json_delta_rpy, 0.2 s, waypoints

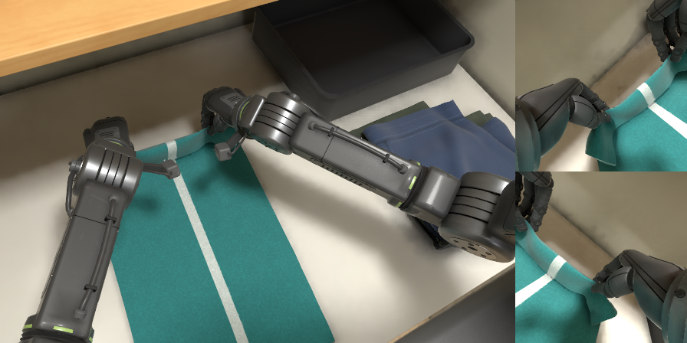R 577 -69 61, 22 10 -97, 97 6 23, 0, tips 14 32 105, 18 44 106, 4 44 107, -10 38 103, -23 40 92. L 585 81 64, 21 -13 -97, -95 19 -23, 0, tips 13 -31 105, 18 -44 106, 2 -43 106, -11 -40 103, -24 -40 92. Base. Camera 130 184 737, 41 -35 -84, -49 -87 13

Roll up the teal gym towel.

{"right": {"position": {"x": -18.6, "y": 2.0, "z": 5.2}, "rotation": {"roll": 1.5, "pitch": -10.9, "yaw": -1.2}, "thumb": {"thumb_x": 5.9, "thumb_y": 43.7, "thumb_z": -29.4}, "index": {"index_x": -3.7, "index_y": -26.6, "index_z": -14.4}, "middle": {"middle_x": 1.1, "middle_y": -14.1, "middle_z": -8.6}, "ring": {"ring_x": 0.0, "ring_y": -0.1, "ring_z": 0.0}, "little": {"little_x": 0.1, "little_y": 0.0, "little_z": 0.0}}, "left": {"position": {"x": -18.0, "y": 2.1, "z": 5.2}, "rotation": {"roll": -2.7, "pitch": -11.0, "yaw": 1.3}, "thumb": {"thumb_x": 6.2, "thumb_y": -42.2, "thumb_z": -28.7}, "index": {"index_x": -4.0, "index_y": 27.4, "index_z": -16.1}, "middle": {"middle_x": 1.9, "middle_y": 12.7, "middle_z": -7.2}, "ring": {"ring_x": 0.4, "ring_y": 0.4, "ring_z": -0.1}, "little": {"little_x": 0.1, "little_y": 0.0, "little_z": 0.0}}, "base": {"forward": 0.2, "left": 0.0, "turn_left": 0.0}}
